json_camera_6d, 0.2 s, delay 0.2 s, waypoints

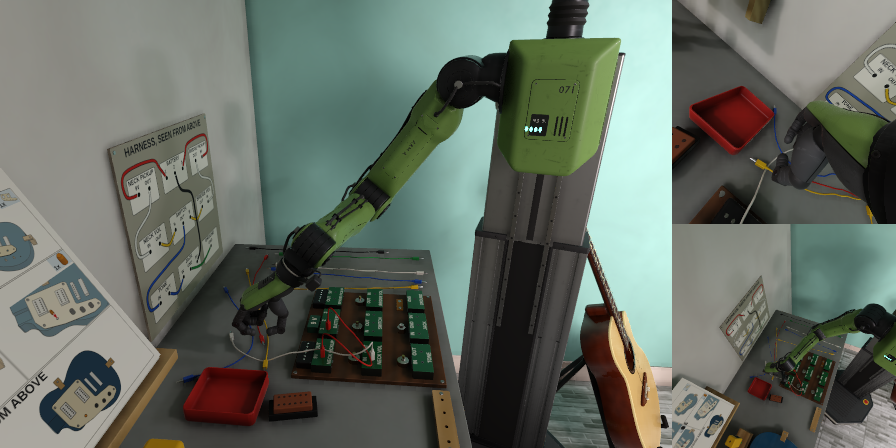R -151 227 872, -3 93 37, -100 0 -9, 10, tips 18 29 106, 18 65 108, 7 44 74, -10 41 66. Base. Camera 1412, -2 -92 -38
{"arm": {"position": [-0.151, 0.227, 0.872], "rotation": [0.081, 0.374, -0.924, -0.996, 0.001, -0.087], "gripper": 0.010, "thumb": [0.018, 0.029, 0.106], "index": [0.018, 0.065, 0.108], "middle": [0.007, 0.044, 0.074], "ring": [-0.010, 0.041, 0.066]}, "base": [0.000, 0.000, 0.000]}

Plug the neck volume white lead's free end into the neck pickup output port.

{"arm": {"position": [-0.148, 0.235, 0.873], "rotation": [0.083, 0.365, -0.927, -0.996, 0.004, -0.088], "gripper": 0.010, "thumb": [0.017, 0.030, 0.106], "index": [0.018, 0.064, 0.108], "middle": [0.007, 0.044, 0.074], "ring": [-0.010, 0.040, 0.065]}, "base": [0.000, 0.000, 0.000]}
